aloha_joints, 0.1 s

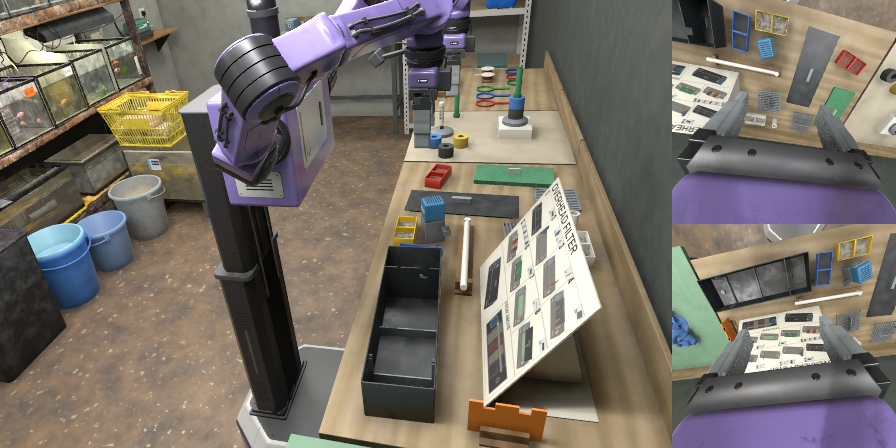R joints 149 42 61 111 98 111 -158, 400 -151 438, 0 0 -100, 0 100 0, 94. L joints 151 44 51 107 -15 -107 82, 440 198 417, 0 0 -100, 0 100 0, 94. Torso joints 834. Base. Camera 474 -1026 791, -25 81 -53, 97 23 -10
[2.637, 0.766, 0.887, 1.872, -0.264, -1.870, 1.429, 1.00, 2.606, 0.739, 1.069, 1.938, 1.702, 1.935, -2.760, 1.00, 0.834, 0.000, 0.000, 0.000]

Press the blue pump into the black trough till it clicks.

[2.657, 0.777, 0.887, 1.895, -0.261, -1.872, 1.442, 1.00, 2.620, 0.751, 1.076, 1.959, 1.704, 1.939, -2.748, 1.00, 0.834, 0.012, 0.000, -0.001]
